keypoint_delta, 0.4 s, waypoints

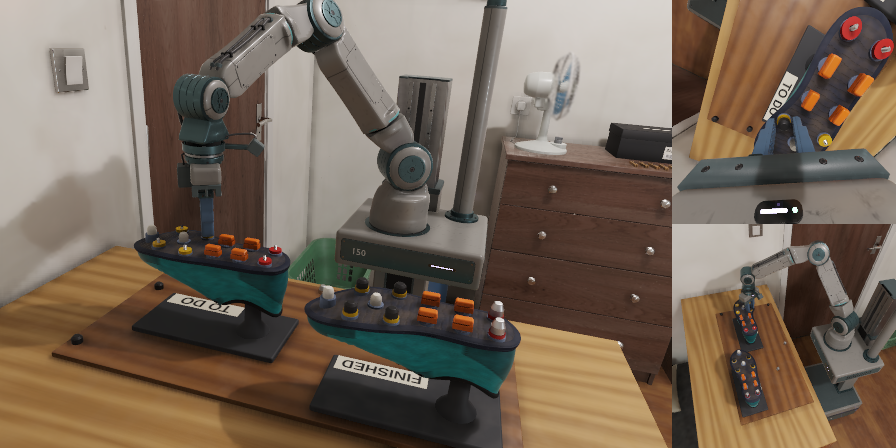R -210 322 798, 0 100 1, 28 1 -96, 24. Base. Camera 1334, 2 36 93, 100 -6 0

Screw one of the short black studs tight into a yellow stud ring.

R499500500500500475502500524 B500500500
